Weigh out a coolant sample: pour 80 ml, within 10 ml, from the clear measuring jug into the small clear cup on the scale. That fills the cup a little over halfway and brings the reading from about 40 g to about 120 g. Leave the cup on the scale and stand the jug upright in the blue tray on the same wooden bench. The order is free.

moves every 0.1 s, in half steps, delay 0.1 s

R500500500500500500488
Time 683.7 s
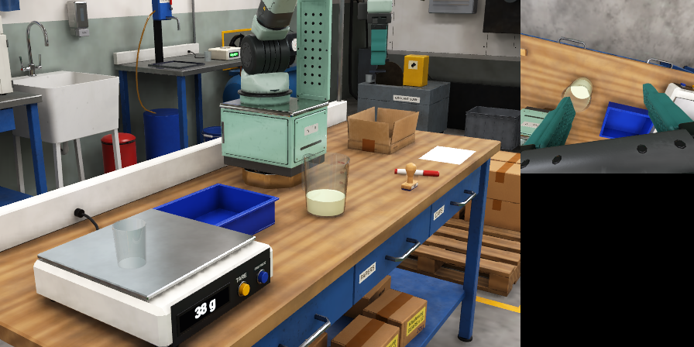C517 R562542591502600500479500402094e522474662

R497502505500498498500
R493506514499496494479
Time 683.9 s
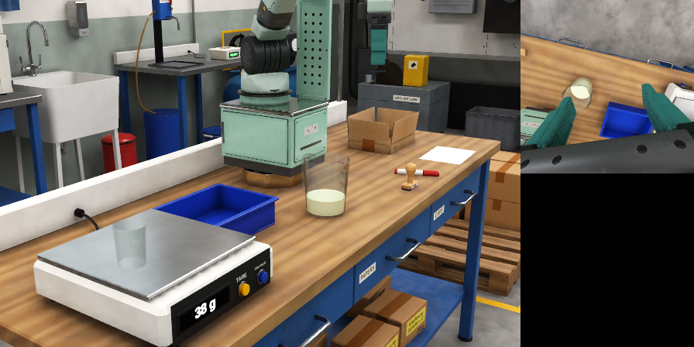C517 R562542591502600500479500402084e522474662

R482514532497490486500
R471524551496484478488
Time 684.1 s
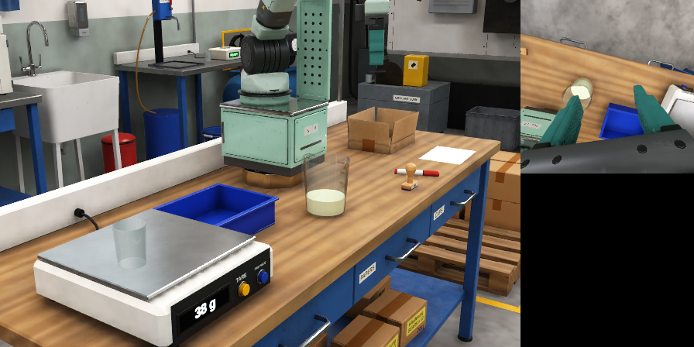C517 R561543593505600499482500402070e521473664

R461532563495482474500
R458536567497480472488
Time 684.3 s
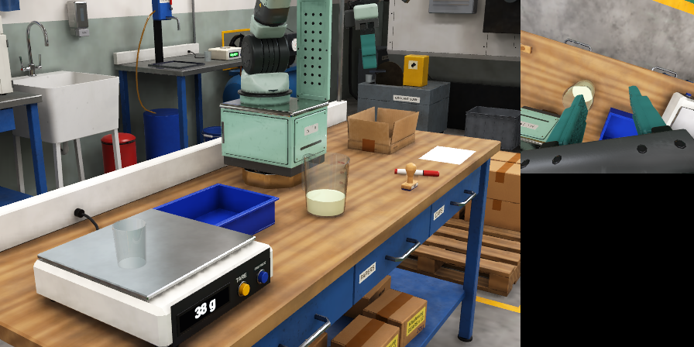C517 R557546599514599498488500401058e516468669

R454540568498478470500
R452544567498476470489
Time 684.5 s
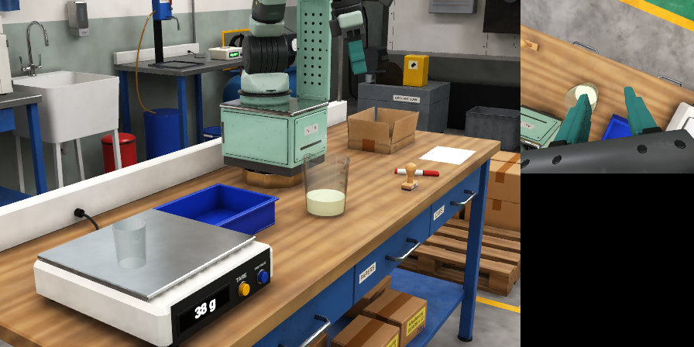C517 R553550606525597498496499400046e510464676

R449546563500476469500
R447550561502476469500
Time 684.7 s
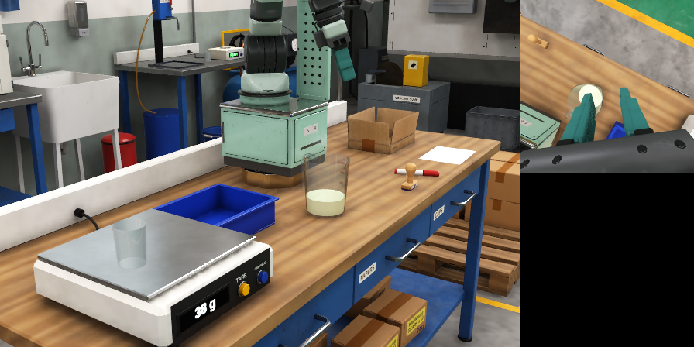C517 R548555613536593500504498400035e506462681

R448554557502478469500
R448558557504478469500
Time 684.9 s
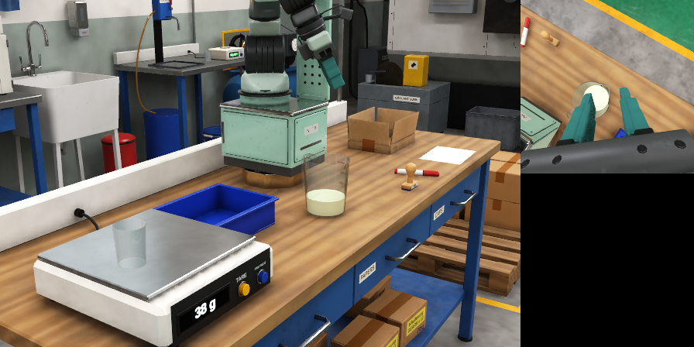C517 R542561620546589504512498401035e502462683

R445562554504476471500
R445566552506476470500
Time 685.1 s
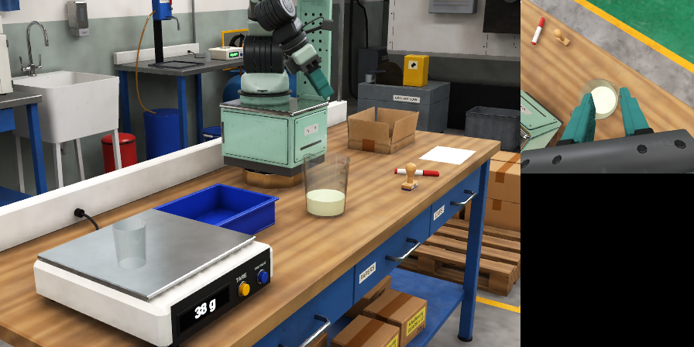C517 R536567626555583509519498402035e499462681

R443574550506476470500
R444578546508476470500
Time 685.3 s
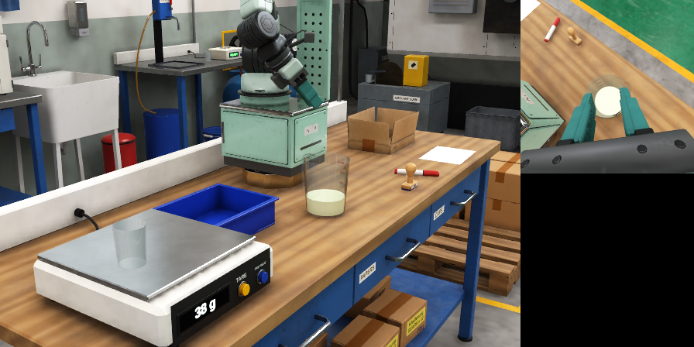C517 R530574631563576516527497404035e494465675

R449582543509478474500
R453586540509480476500
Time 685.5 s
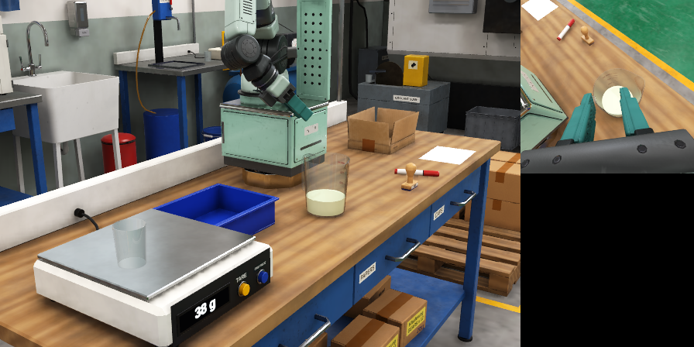C517 R524583636570568524535497406035e488470665

R463590538508480478500
R471596538508482480500
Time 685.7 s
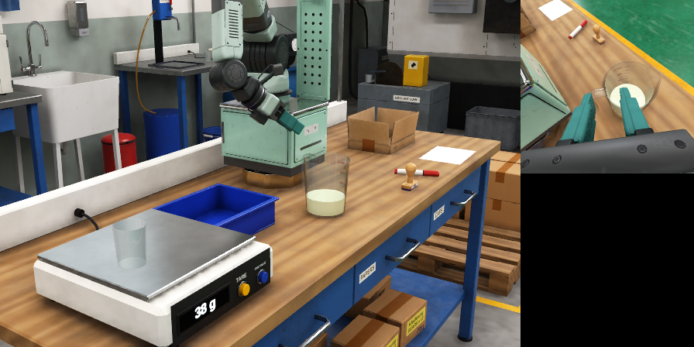C517 R520592640573560531541496409035e480478655

R485592538507486484500
R497586535508490488500
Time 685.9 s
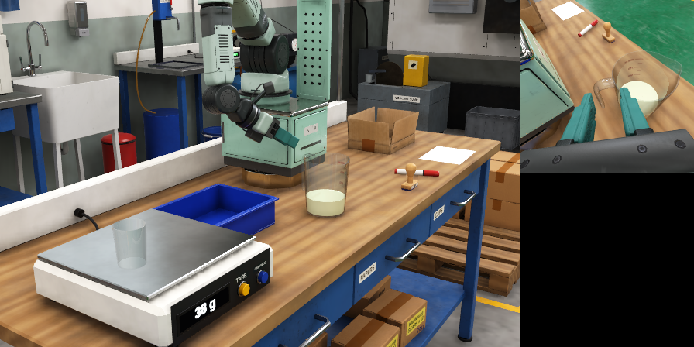C517 R517603644576554537547496412035e473489646

R505562527505492493500
R508542521501496496500
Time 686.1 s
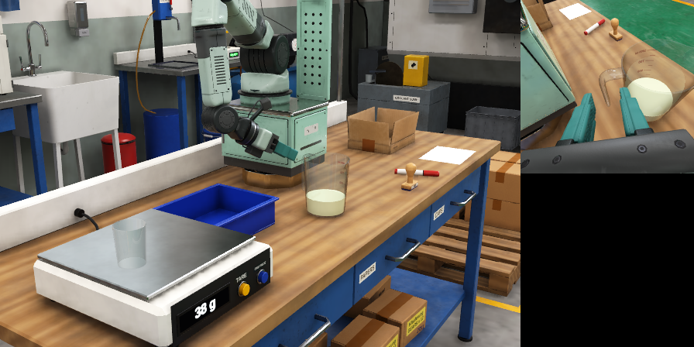C517 R517611648576549541550496413035e468500639

R506520509500498498500
R503508504
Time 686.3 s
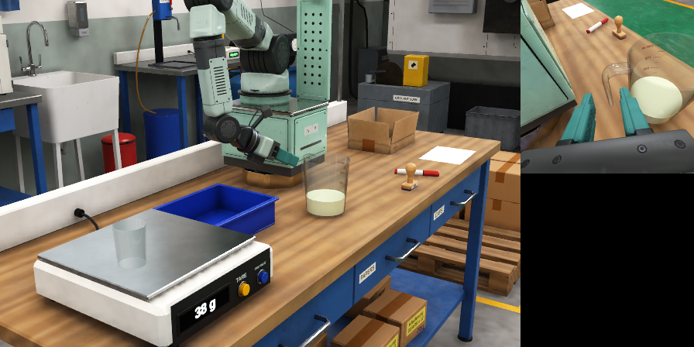C517 R518615650577548542550495414035e467505636

R500502500
hold
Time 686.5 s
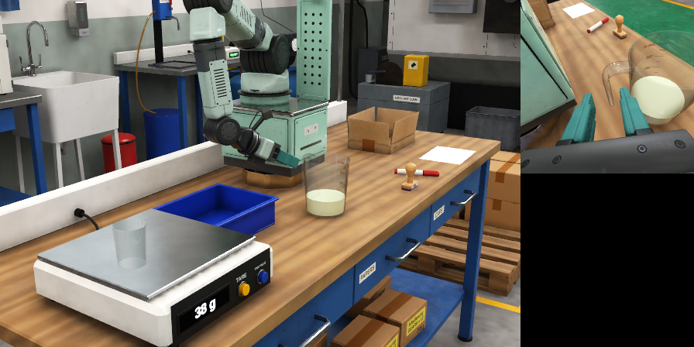C517 R518615650577548543551495414035e466506636

hold
R504502501
R511506506
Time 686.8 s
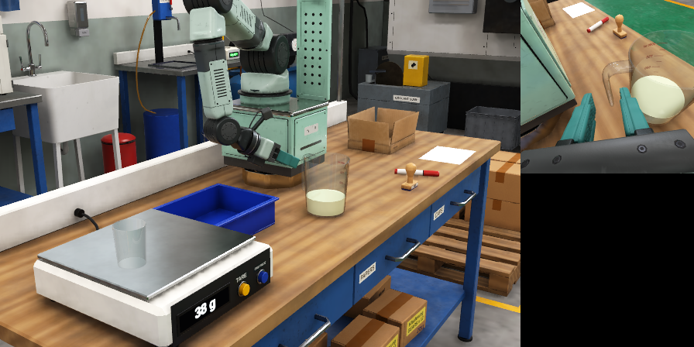C517 R518615650577548543551495414035e466506635

R523514512
R536524517
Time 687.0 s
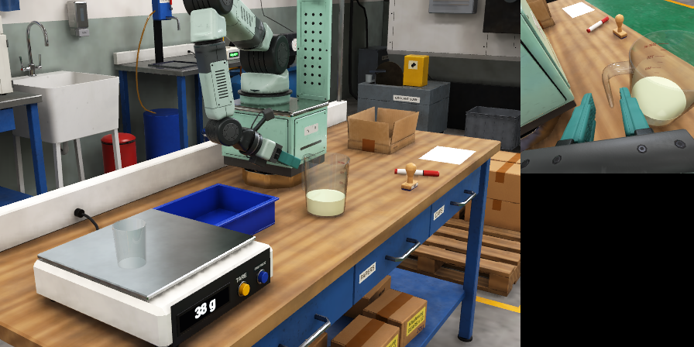C517 R520616651576548543551495414035e467507635

R541526520
R534522520
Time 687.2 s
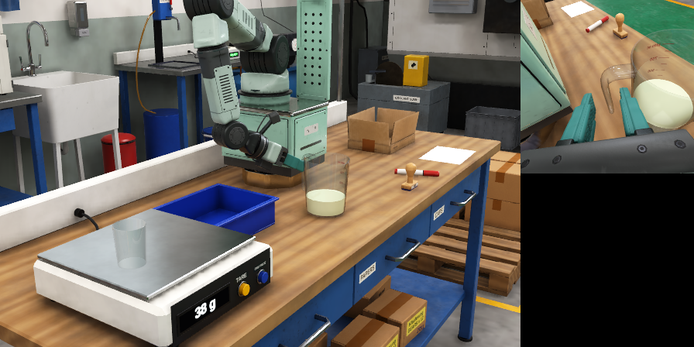C517 R524619653577548543551495414035e467509633

R525516515e512516487
R518510511e510510490
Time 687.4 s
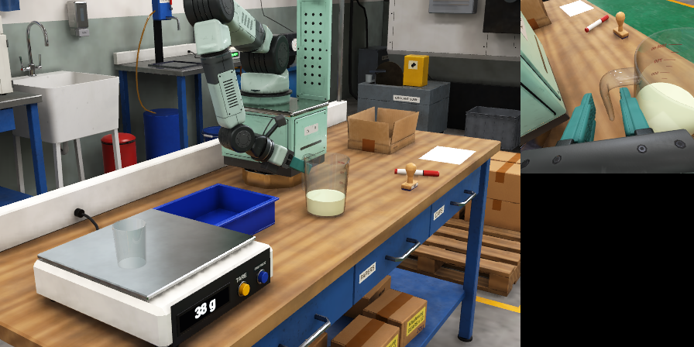C517 R528621655577548543551495414035e467512632

R509506504
R504502501
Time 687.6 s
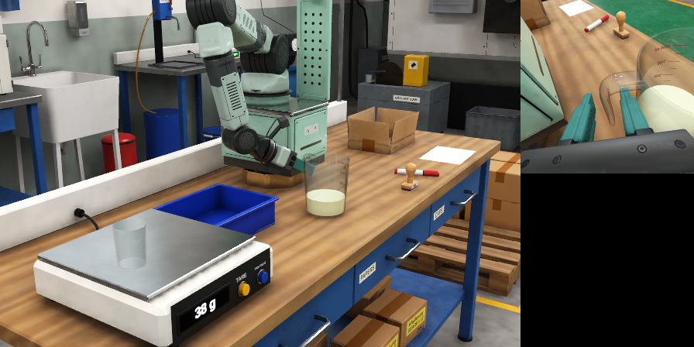C517 R529622656576548543551495414035e469514631

hold
R500500500500500500465
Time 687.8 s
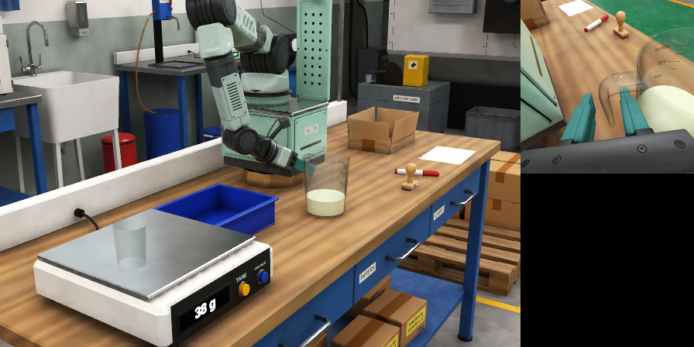C517 R530622656576548543551495414035e469514630

hold
hold
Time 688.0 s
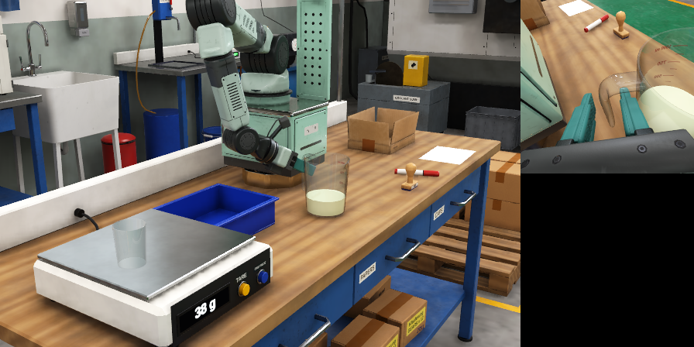C517 R530622656576548543551495414033e469514630

hold
hold
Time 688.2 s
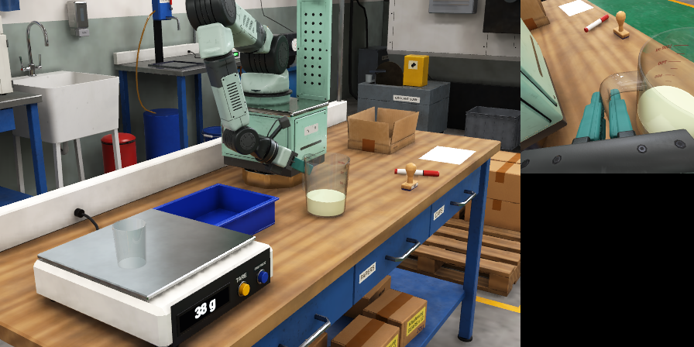C517 R530623656576548543551495414010e469514630

hold
hold
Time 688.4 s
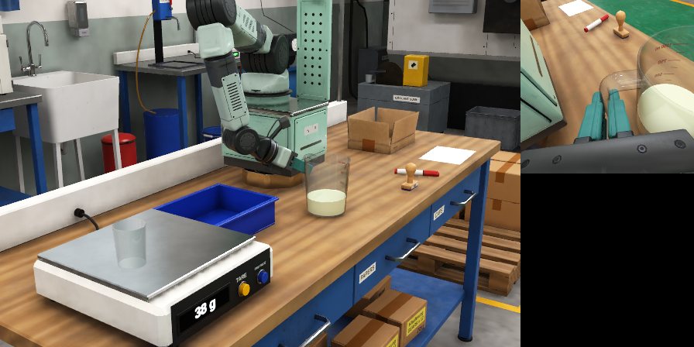C517 R530623656576548543551496414010e469514630

hold
R500494500
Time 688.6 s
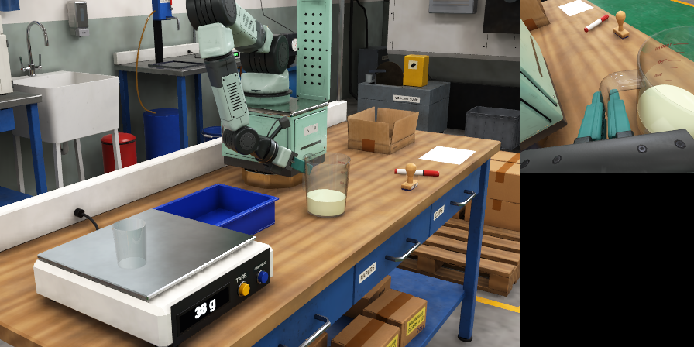C517 R530623656576548543551496414009e469514630

R500488500
R501474496498502498500
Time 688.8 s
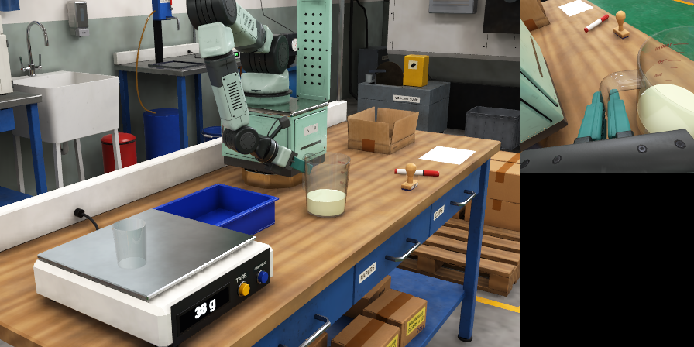C517 R529622656576549543551497414009e469514630

R502462489498508498500
R500452482498514498500
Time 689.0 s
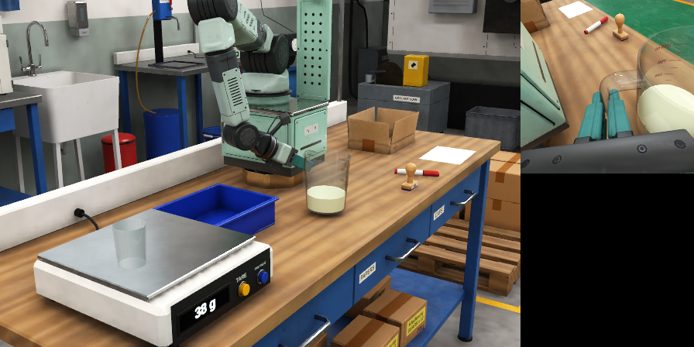C517 R530619655577549542550497413009e470511631

R501446473497520496500
R503444465497526496500
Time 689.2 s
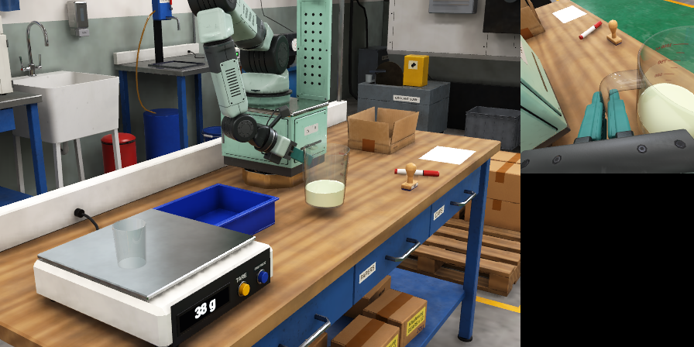C517 R530614653579549537544497410009e469506634

R505444452500532498500
R505450442502536498500
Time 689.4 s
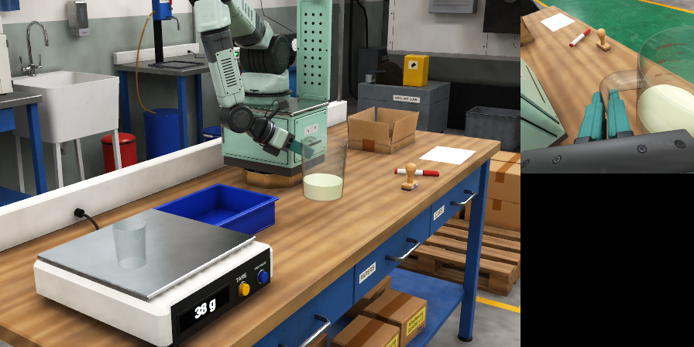C517 R530608649583549528534496406009e467501639

R504458436502538498500
R500464429504538499500
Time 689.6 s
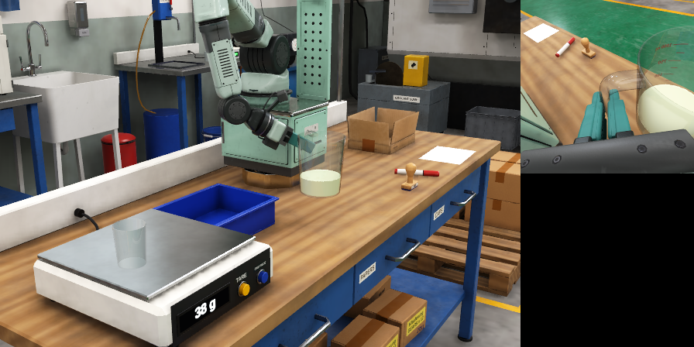C517 R531603642586548517521498402009e466496643

R499466421504538499500
R495466413506538499500
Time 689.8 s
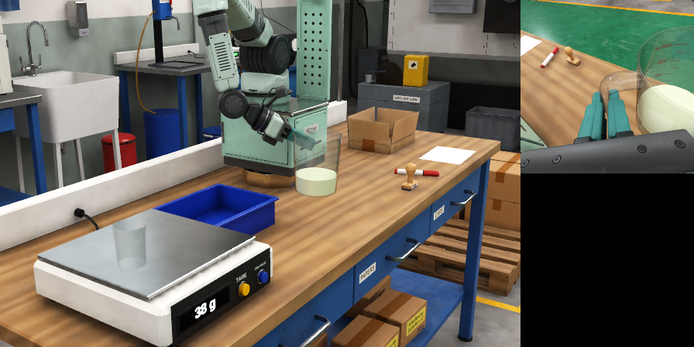C517 R531599635587549506507500400009e466493646

R494468409506538499500
R494470405505538497500
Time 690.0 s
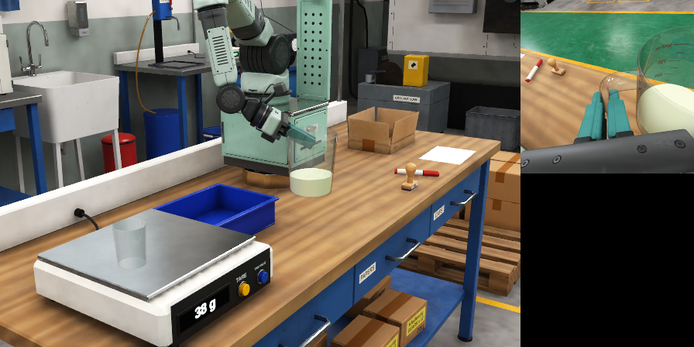C517 R530596625587549495492504400009e466490648

R489472404505538497500
R486472397507538496500
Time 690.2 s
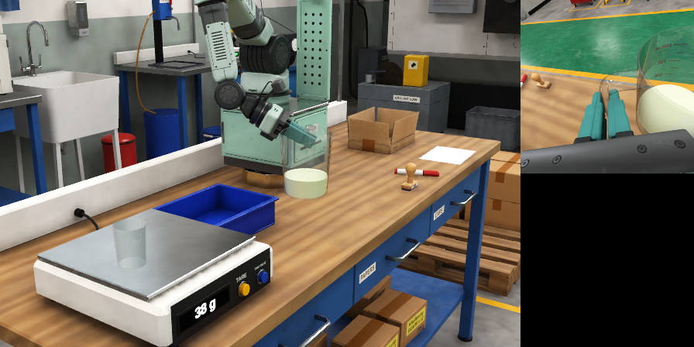C517 R529593615586548484478507403009e467488649

R486474397507536496500
R483474393507536495500
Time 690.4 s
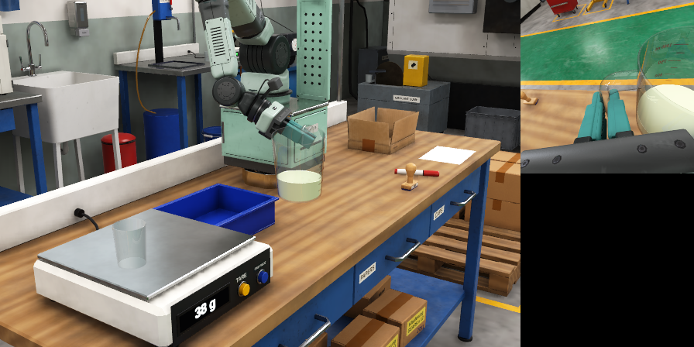C517 R528590604584548475465511407009e468487650

R478474388507538495500
R474474387507538495500
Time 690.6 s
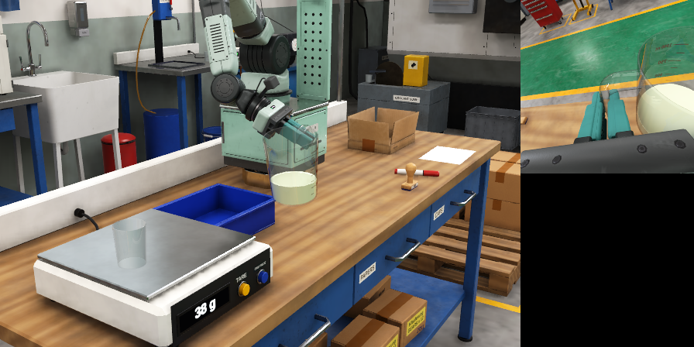C517 R526588593581548465454516413009e469487649

R472476387507538493500
R470478388507536493500
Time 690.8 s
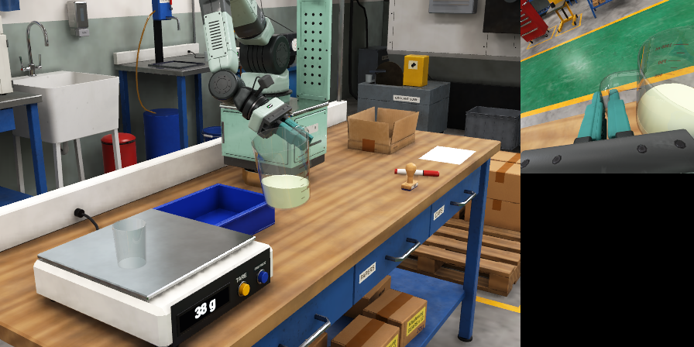C517 R523585580576547456442520421009e470488649

R468478390507536493500
R464478389507536493500
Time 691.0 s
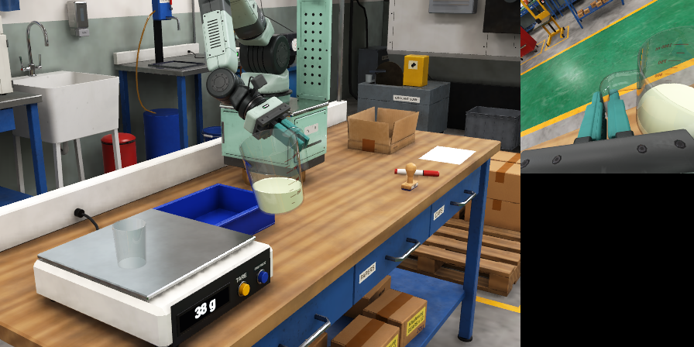C517 R520583569572547448433525430009e470489647

R461480387506536491500
R459480386506538489500
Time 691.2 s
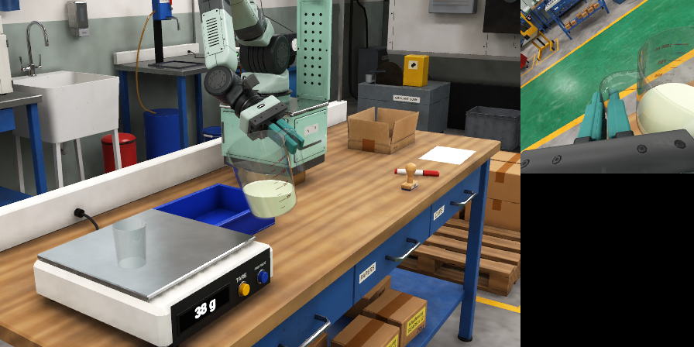C517 R516581557566546440425530441009e471491645

R458482390506538489500
R454482391504536489500
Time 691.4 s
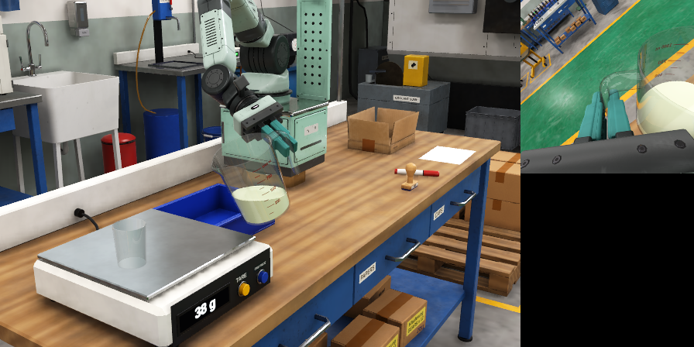C517 R512579545559545433419536453009e471494642

R453482395504536489500
R449484396504536489500
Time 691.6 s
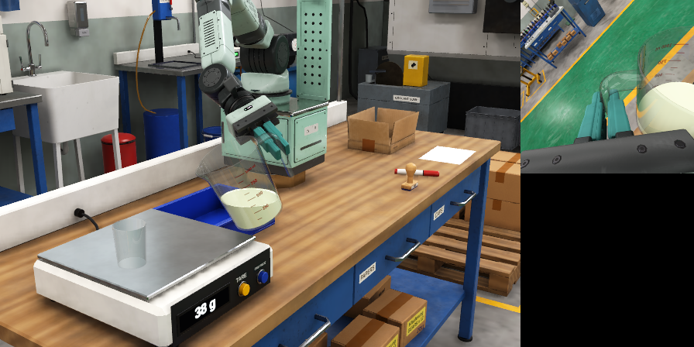C517 R507578533552544427416540464009e471498639

R452484400502536489500
R448486404502536487500
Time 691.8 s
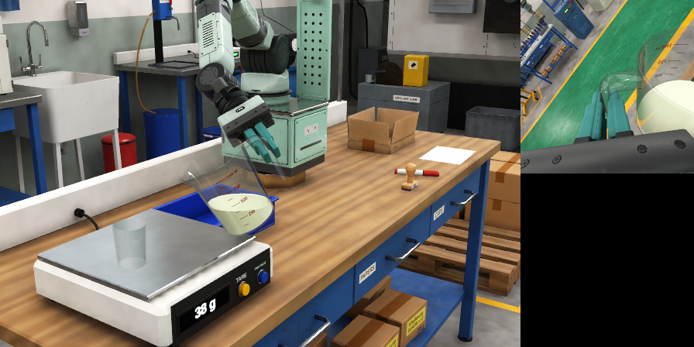C517 R502576522545543422414545476009e472502636

R447486409502538487500
R448488412500538488500
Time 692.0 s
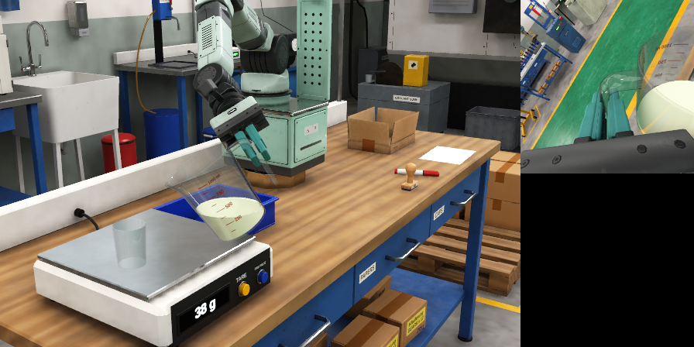C517 R497575512536542417414550488009e473507632

R449488416499538486500e524556467
R448492425499536486500e526558468
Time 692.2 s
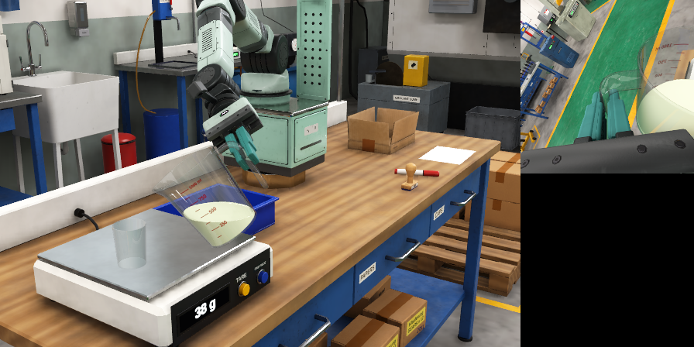C517 R492574503526540412417555500009e475512629

R452492434498536488500e523560471
R456492443495536487500e514564477
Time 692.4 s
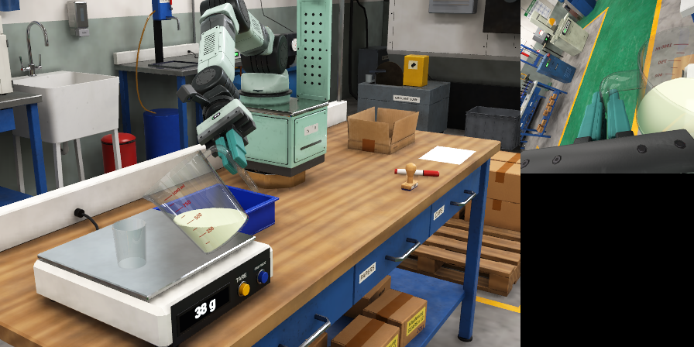C517 R486573496517539409421560511009e477519626

R460494453495534487500e504566481
R460498465496530489500e515554483
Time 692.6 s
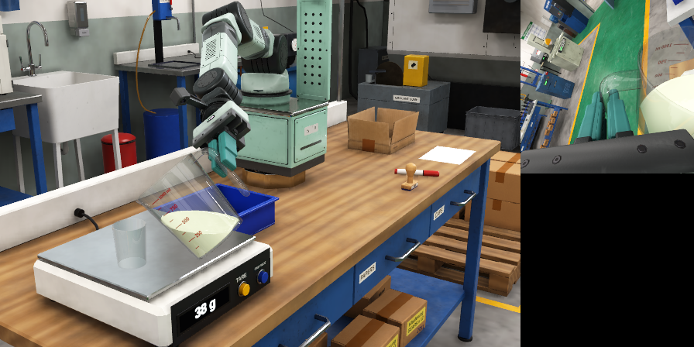C517 R482572490508537407426564520009e479525623

R466500474496528491500e527540484
R480498483496522493500e530524488
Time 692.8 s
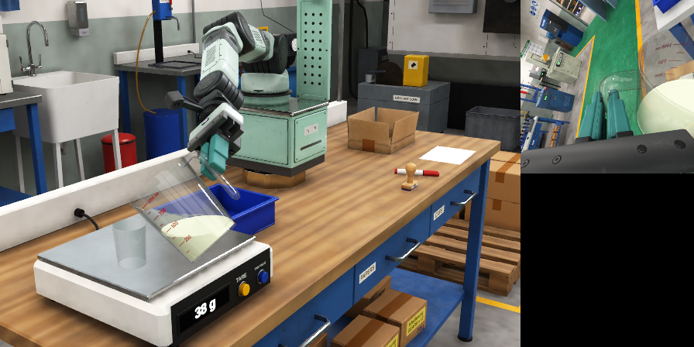C517 R478573487500536407432568526009e480531622

R486498491497516495500e523514493
R491498496495510497500e514506497
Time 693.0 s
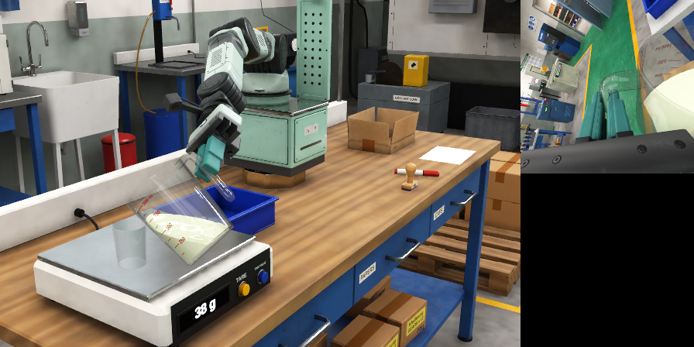C517 R476572486494535407436571531009e483534620

R496498499498506500500e508502498
Re504498499
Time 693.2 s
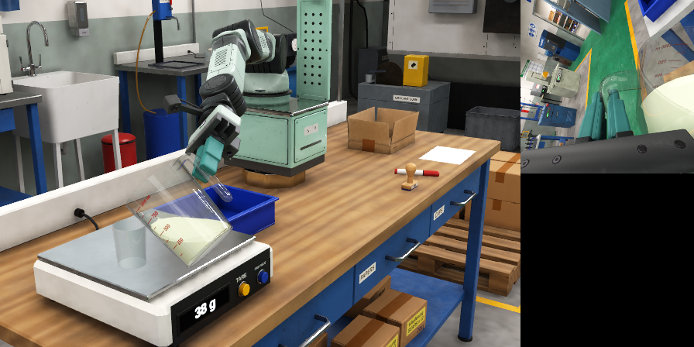C517 R476573485491534406438572532009e484535620

hold
hold
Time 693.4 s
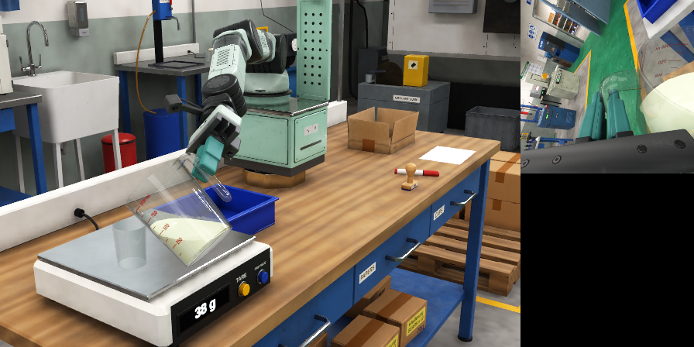C517 R476573485490534407438571533009e485535620

hold
hold
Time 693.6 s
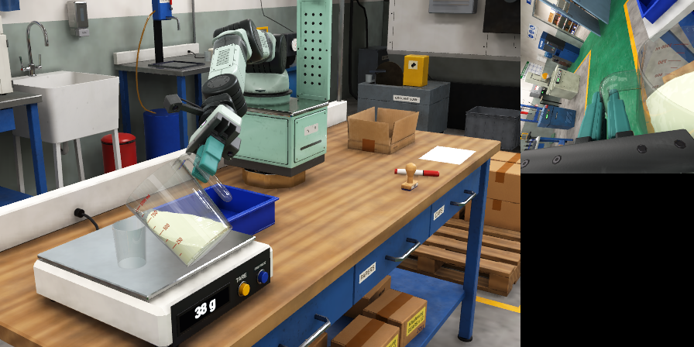C517 R476573485491534407438571533009e485535620

hold
hold
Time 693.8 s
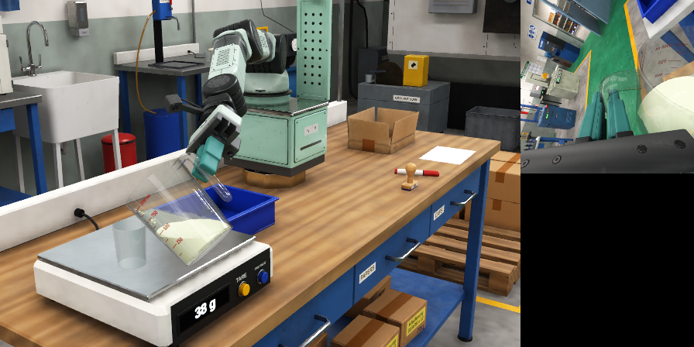C517 R476573485491534407438571532009e485535620

hold
hold
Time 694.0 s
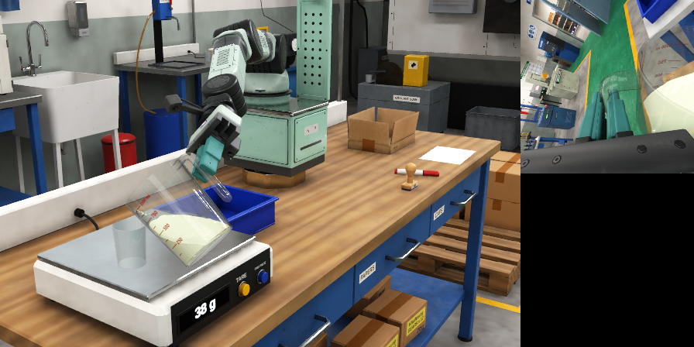C517 R476573485491534407438571533009e485535620

hold
hold
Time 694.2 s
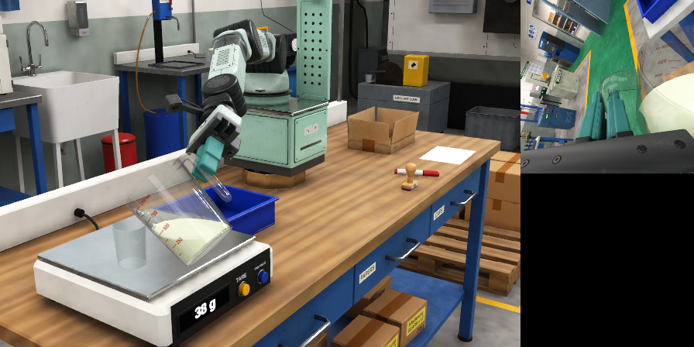C517 R476573485491534407438571532009e485535620

hold
hold
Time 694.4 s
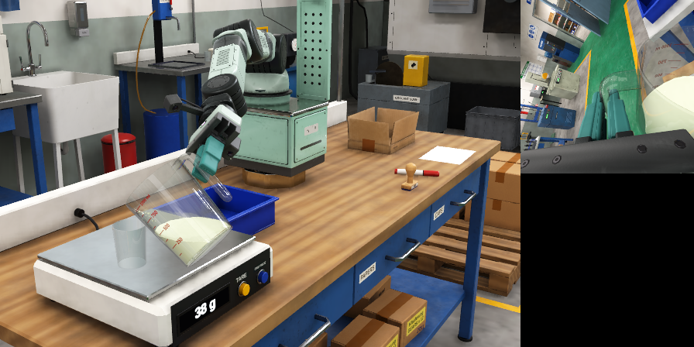C517 R476573485491534407438571532009e485535620

hold
hold
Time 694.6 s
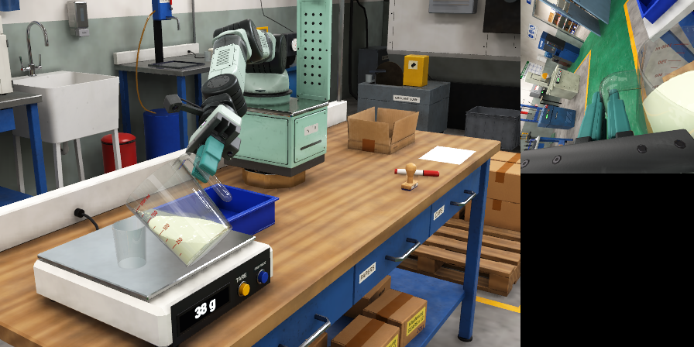C517 R476573485491534407438571532009e485535620

hold
hold
